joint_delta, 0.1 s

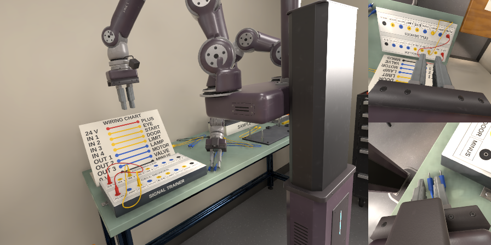R joints -27 62 50 68 -100 -43 -1, 243 77 841, -42 55 -73, 78 62 2, 20. L joints 43 9 14 116 1 41 -43, 301 406 1173, 1 -1 -100, 0 100 -1, 18. Torso joints 867. Base. Camera -383 631 1240, 81 -54 -22, -57 -81 -12

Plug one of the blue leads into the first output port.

R501506499496500500500480 B500500500
